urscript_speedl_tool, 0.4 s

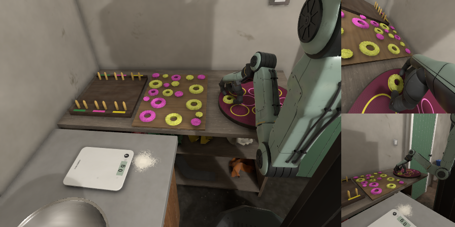R 225 614 784, 0 100 0, -45 0 89, 34, tips 21 19 134, 21 93 136, 8 52 83, -13 49 74. Base. Camera 642, -5 66 75, 100 8 0

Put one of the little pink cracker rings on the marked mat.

speedl(in_tool([0.057, 0.055, -0.074, -0.01, 0.00, -0.06]), a=5)
rq_move(179)
set_thumb([0.000, 0.000, 0.000])
set_index([0.000, 0.000, 0.000])
set_middle([0.000, 0.000, 0.009])
set_ring([0.000, -0.002, 0.010])
set_base([0.000, 0.000, 0.000])
